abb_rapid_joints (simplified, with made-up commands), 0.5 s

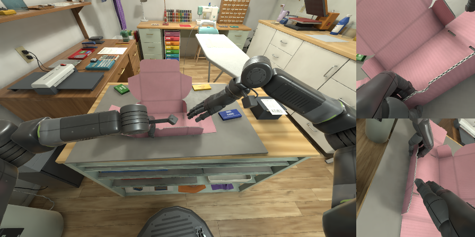R joints 88 59 -64 113 95 -83 -11, 442 -216 107, -9 -20 -98, 43 88 -22, 29, tips 56 104 74, 27 143 96, 5 153 102, -18 145 98, -40 121 88. L joints 90 28 -86 118 52 -91 85, 463 41 27, -9 1 -100, -99 4 9, 0, tips 18 -46 120, 22 -58 124, 4 -59 124, -12 -60 122, -27 -58 109. Torso joints 187. Base. Head -9 39. Camera 155 -15 468, 66 -12 -74, -16 -99 2
T_ROB_R: MoveAbsJ [87.6,58.7,-63.9,113.2,95.2,-83.2,-10.6], v10, fine, tool0;
T_ROB_R: g_MoveTo 29.3;
T_ROB_R: Set_thumb [55.9,104.0,74.2];
T_ROB_R: Set_index [26.5,143.3,96.4];
T_ROB_R: Set_middle [4.6,153.2,101.8];
T_ROB_R: Set_ring [-17.7,145.3,97.6];
T_ROB_R: Set_little [-39.7,121.0,87.8];
T_ROB_L: MoveAbsJ [90.3,28.5,-85.9,117.6,51.5,-91.1,85.0], v10, fine, tool0;
T_ROB_L: g_MoveTo 0.0;
T_ROB_L: Set_thumb [17.5,-45.5,120.4];
T_ROB_L: Set_index [21.5,-57.6,124.1];
T_ROB_L: Set_middle [4.2,-58.8,123.9];
T_ROB_L: Set_ring [-11.9,-59.8,122.0];
T_ROB_L: Set_little [-27.0,-57.9,109.4];
Set_torso [187.0];
Set_base [0.0,0.0,0.0];
Set_head [-9.1,38.8];

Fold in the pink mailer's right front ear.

T_ROB_R: MoveAbsJ [79.2,70.9,-63.8,136.1,88.2,-72.9,5.0], v300, fine, tool0;
T_ROB_R: Set_thumb [55.9,104.2,74.4];
T_ROB_R: Set_middle [4.9,153.4,101.7];
T_ROB_R: Set_ring [-17.7,145.2,97.8];
T_ROB_R: Set_little [-40.2,123.3,84.0];
T_ROB_L: MoveAbsJ [89.8,28.3,-86.4,117.3,51.5,-90.9,85.1], v10, fine, tool0;
T_ROB_L: Set_thumb [21.8,-74.5,102.4];
T_ROB_L: Set_index [19.6,-36.4,114.1];
T_ROB_L: Set_middle [4.7,-48.3,119.0];
T_ROB_L: Set_ring [-11.6,-57.6,121.5];
T_ROB_L: Set_little [-27.5,-56.7,109.1];
Set_base [0.0,0.1,0.0];
